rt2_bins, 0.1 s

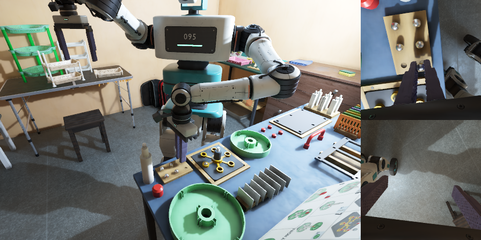R 183 -487 341, 0 0 -100, 0 -100 0, 128. L 398 17 36, 0 0 -100, -73 -69 0, 14. Base. Camera 927 127 517, -85 -18 -50, -21 98 0

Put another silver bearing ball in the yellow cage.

0 128 128 128 128 128 128 0 129 141 131 128 128 128 240 128 128 128
